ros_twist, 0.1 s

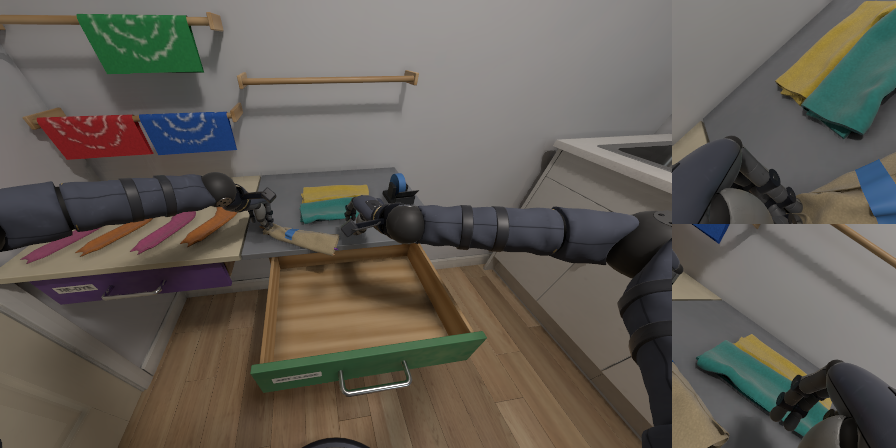R 614 -48 867, 38 22 -90, 87 24 42, 26, tips 15 26 124, 24 67 125, 6 67 126, -10 40 66, -21 39 59. L 661 205 830, 6 -8 -99, -99 13 -7, 0, tips 15 -39 125, 22 -51 126, 4 -51 125, -13 -60 121, -28 -49 109. Base. Head 0 39. Camera 136 0 1256, 78 0 -63, 0 -100 0

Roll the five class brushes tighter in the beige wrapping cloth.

right_twist: {linear: {x: 0.000, y: 0.000, z: 0.000}, angular: {x: 0.00, y: 0.00, z: 0.00}}
right_gripper: {position: 0.026}
right_thumb: {thumb_x: 0.000, thumb_y: 0.000, thumb_z: 0.000}
right_index: {index_x: 0.000, index_y: 0.000, index_z: 0.000}
right_middle: {middle_x: 0.000, middle_y: 0.000, middle_z: 0.000}
right_ring: {ring_x: 0.000, ring_y: 0.000, ring_z: 0.000}
right_little: {little_x: 0.000, little_y: 0.000, little_z: 0.000}
left_twist: {linear: {x: 0.000, y: 0.000, z: 0.000}, angular: {x: 0.00, y: 0.00, z: 0.00}}
left_gripper: {position: 0.000}
left_thumb: {thumb_x: 0.000, thumb_y: 0.000, thumb_z: 0.000}
left_index: {index_x: 0.000, index_y: 0.000, index_z: 0.000}
left_middle: {middle_x: 0.000, middle_y: 0.000, middle_z: 0.000}
left_ring: {ring_x: 0.000, ring_y: 0.000, ring_z: 0.000}
left_little: {little_x: 0.000, little_y: 0.000, little_z: 0.000}
cmd_vel: {linear: {x: 0.000, y: 0.000}, angular: {z: 0.00}}
head: {pan: 0.00, tilt: 0.00}
